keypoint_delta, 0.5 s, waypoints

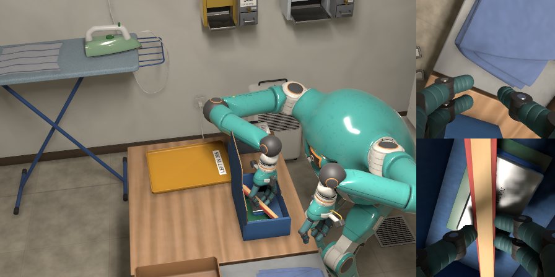R 125 1337 1359, -13 99 -9, 83 15 54, 15, tips 0 -17 145, 12 16 146, -12 15 146. L 253 1225 1092, -17 98 -4, -81 -17 -55, 24, tips 0 21 145, 12 -20 146, -12 -20 146. Base. Camera 2197, -3 61 79, 100 4 0

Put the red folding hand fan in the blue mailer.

R500499500494500497505502504t500496501i500504500m500504500 L500500500496499498504501502t500500500i500500500m500500500 B500500500
